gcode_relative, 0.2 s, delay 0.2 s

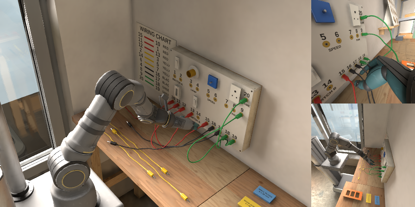R 592 27 171, 76 22 -61, 28 -96 0, 11, tips 12 23 105, 13 56 106, 5 36 61. Base. Camera -183 -690 993, 52 64 -57, 77 -63 0

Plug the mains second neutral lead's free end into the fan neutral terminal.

G91 G1 X-16.9 Y22.4 Z-2.9 A0.2 B-0.5 C11.7 S10.8
